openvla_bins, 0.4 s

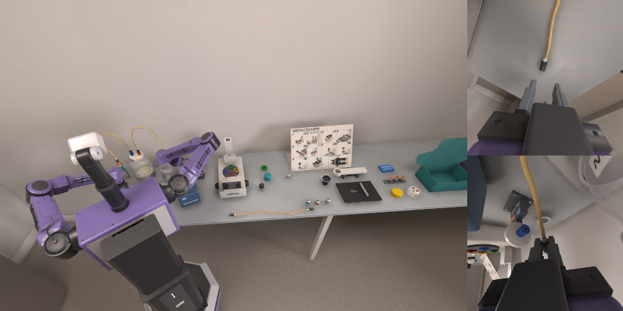R -324 38 1523, 47 15 87, -77 -40 49, 14. L -681 269 1394, -5 78 63, 54 55 -64, 34. Base. Camera 1185, -6 -73 -68

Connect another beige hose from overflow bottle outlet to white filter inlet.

128 128 128 128 128 128 1 140 144 162 128 139 140 93 128 128 128
